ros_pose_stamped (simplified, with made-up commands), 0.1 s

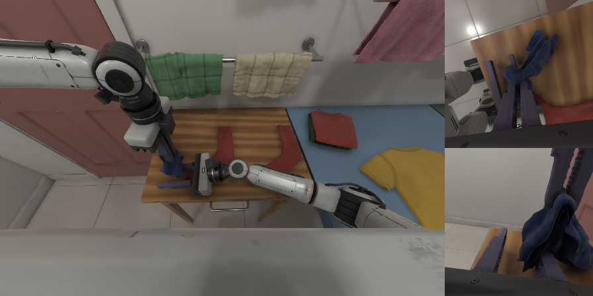R 338 200 853, -1 97 -22, 100 1 0, 44. L 371 156 945, 0 0 -100, 99 -12 0, 7. Base. Head 0 56. Camera 141 0 1327, 56 0 -83, 0 -100 0
right_pose: {position: {x: 0.3379, y: 0.2004, z: 0.8526}, orientation: {x: -0.549, y: -0.557, z: -0.438, w: 0.444}}
right_gripper: {position: 0.0439}
left_pose: {position: {x: 0.3708, y: 0.1557, z: 0.9451}, orientation: {x: -0.748, y: -0.664, z: 0.000, w: 0.002}}
left_gripper: {position: 0.0071}
base: {forward: 0.0000, left: 0.0000, turn_left: 0.000}
head: {pan: 0.000, tilt: 0.978}

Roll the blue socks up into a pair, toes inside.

right_pose: {position: {x: 0.3419, y: 0.2004, z: 0.8526}, orientation: {x: -0.549, y: -0.557, z: -0.438, w: 0.443}}
right_gripper: {position: 0.0259}
left_pose: {position: {x: 0.3708, y: 0.1557, z: 0.9452}, orientation: {x: -0.748, y: -0.664, z: 0.001, w: 0.002}}
left_gripper: {position: 0.0074}
base: {forward: -0.0002, left: -0.0001, turn_left: 0.000}
head: {pan: -0.001, tilt: 0.975}
